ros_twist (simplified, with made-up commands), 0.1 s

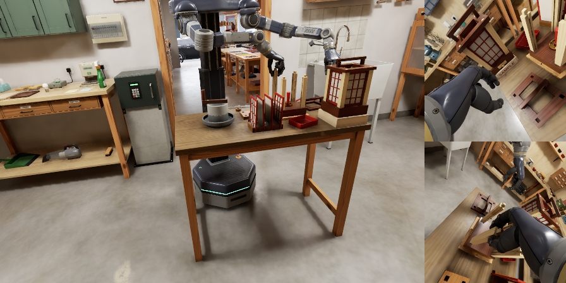R 396 194 1033, 1 2 -100, 26 97 2, 17, tips 15 29 124, 24 61 125, 6 61 126, -10 42 56, -22 42 51. L 480 513 1002, 0 0 -100, -91 41 0, 33, tips 14 -22 124, 24 -71 126, 6 -71 126, -10 -40 66, -21 -39 59. Base. Camera 1555 -679 1303, -84 32 -43, 39 92 -8

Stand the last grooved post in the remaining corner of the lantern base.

right_twist: {linear: {x: 0.000, y: 0.000, z: 0.000}, angular: {x: 0.00, y: 0.00, z: 0.00}}
right_gripper: {position: 0.002}
right_thumb: {thumb_x: 0.000, thumb_y: 0.000, thumb_z: 0.000}
right_index: {index_x: 0.000, index_y: 0.000, index_z: 0.000}
right_middle: {middle_x: 0.000, middle_y: 0.000, middle_z: 0.000}
right_ring: {ring_x: 0.000, ring_y: 0.000, ring_z: 0.000}
right_little: {little_x: 0.000, little_y: 0.000, little_z: 0.000}
left_twist: {linear: {x: 0.000, y: 0.000, z: 0.000}, angular: {x: 0.00, y: 0.00, z: 0.00}}
left_gripper: {position: 0.033}
left_thumb: {thumb_x: 0.000, thumb_y: 0.000, thumb_z: 0.000}
left_index: {index_x: 0.000, index_y: 0.000, index_z: 0.000}
left_middle: {middle_x: 0.000, middle_y: 0.000, middle_z: 0.000}
left_ring: {ring_x: 0.000, ring_y: 0.000, ring_z: 0.000}
left_little: {little_x: 0.000, little_y: 0.000, little_z: 0.000}
cmd_vel: {linear: {x: 0.000, y: 0.000}, angular: {z: 0.00}}
